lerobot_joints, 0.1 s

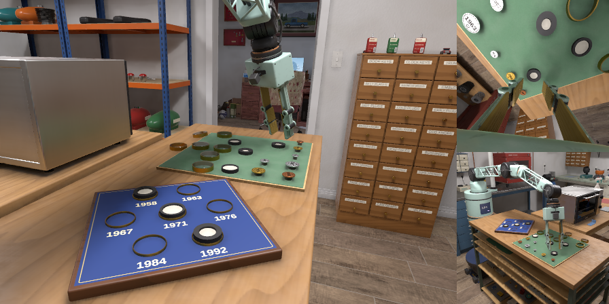R joints 3 78 29 -12 57 -144, 1232 -127 931, 28 -19 -94, 56 83 0, 57. Torso joints 219. Base. Camera 291 -255 1155, 90 29 -31, 32 -95 2
{"j1.pos": 3.2, "j2.pos": 77.9, "j3.pos": 28.6, "j4.pos": -12.1, "j5.pos": 56.7, "j6.pos": -144.1, "grip.pos": 32, "t1.pos": 219.2, "forward.pos": 0.0, "left.pos": 0.0, "turn_left.pos": 0.0}

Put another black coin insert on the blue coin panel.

{"j1.pos": 3.2, "j2.pos": 78.1, "j3.pos": 28.4, "j4.pos": -12.0, "j5.pos": 56.7, "j6.pos": -144.2, "grip.pos": 32, "t1.pos": 219.2, "forward.pos": 0.0, "left.pos": 0.0, "turn_left.pos": 0.0}
